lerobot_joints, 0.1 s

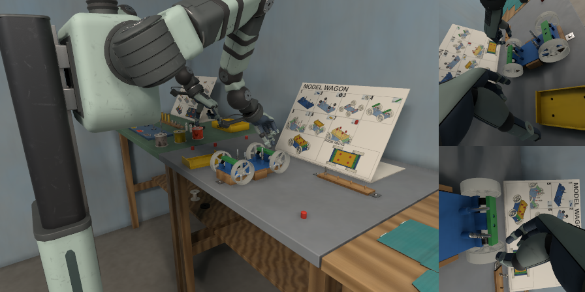R joints 118 -5 41 109 47 32 -18, 509 -43 104, 24 -35 -90, 87 50 4, 10, tips 12 23 105, 13 55 105, 5 37 63, -9 34 55. L joints 140 47 12 125 7 -6 -84, 423 202 142, 0 0 -100, -54 84 0, 61, tips 12 10 103, 13 -89 104, 6 -37 63, -8 -34 56. Torso joints 758. Base. Camera -120 -728 374, 51 81 -28, 84 -54 -4
{"right_j1.pos": 118.0, "right_j2.pos": -4.9, "right_j3.pos": 40.7, "right_j4.pos": 109.2, "right_j5.pos": 47.4, "right_j6.pos": 31.7, "right_j7.pos": -17.9, "right_grip.pos": 13, "right_thumb_x.pos": 12.3, "right_thumb_y.pos": 23.0, "right_thumb_z.pos": 104.7, "right_index_x.pos": 12.6, "right_index_y.pos": 55.1, "right_index_z.pos": 105.1, "right_middle_x.pos": 5.5, "right_middle_y.pos": 36.8, "right_middle_z.pos": 62.5, "right_ring_x.pos": -8.5, "right_ring_y.pos": 33.9, "right_ring_z.pos": 55.3, "left_j1.pos": 140.5, "left_j2.pos": 47.0, "left_j3.pos": 12.4, "left_j4.pos": 124.7, "left_j5.pos": 6.8, "left_j6.pos": -6.0, "left_j7.pos": -83.8, "left_grip.pos": 75, "left_thumb_x.pos": 12.3, "left_thumb_y.pos": 10.5, "left_thumb_z.pos": 102.9, "left_index_x.pos": 12.6, "left_index_y.pos": -88.7, "left_index_z.pos": 103.5, "left_middle_x.pos": 5.6, "left_middle_y.pos": -36.6, "left_middle_z.pos": 62.6, "left_ring_x.pos": -8.4, "left_ring_y.pos": -33.8, "left_ring_z.pos": 55.5, "t1.pos": 757.6, "forward.pos": 0.0, "left.pos": 0.0, "turn_left.pos": 0.0}

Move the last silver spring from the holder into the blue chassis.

{"right_j1.pos": 117.3, "right_j2.pos": 2.6, "right_j3.pos": 36.2, "right_j4.pos": 106.7, "right_j5.pos": 38.5, "right_j6.pos": 31.8, "right_j7.pos": -29.3, "right_grip.pos": 13, "right_thumb_x.pos": 12.4, "right_thumb_y.pos": 23.1, "right_thumb_z.pos": 104.7, "right_index_x.pos": 12.4, "right_index_y.pos": 55.0, "right_index_z.pos": 105.2, "right_middle_x.pos": 5.4, "right_middle_y.pos": 36.7, "right_middle_z.pos": 62.6, "right_ring_x.pos": -8.5, "right_ring_y.pos": 33.9, "right_ring_z.pos": 55.4, "left_j1.pos": 140.5, "left_j2.pos": 47.1, "left_j3.pos": 12.3, "left_j4.pos": 124.8, "left_j5.pos": 6.8, "left_j6.pos": -5.9, "left_j7.pos": -83.9, "left_grip.pos": 75, "left_thumb_x.pos": 12.4, "left_thumb_y.pos": 9.9, "left_thumb_z.pos": 103.0, "left_index_x.pos": 12.6, "left_index_y.pos": -88.2, "left_index_z.pos": 103.7, "left_middle_x.pos": 5.5, "left_middle_y.pos": -36.6, "left_middle_z.pos": 62.3, "left_ring_x.pos": -8.4, "left_ring_y.pos": -33.8, "left_ring_z.pos": 55.6, "t1.pos": 757.9, "forward.pos": 0.0, "left.pos": 0.1, "turn_left.pos": 0.0}
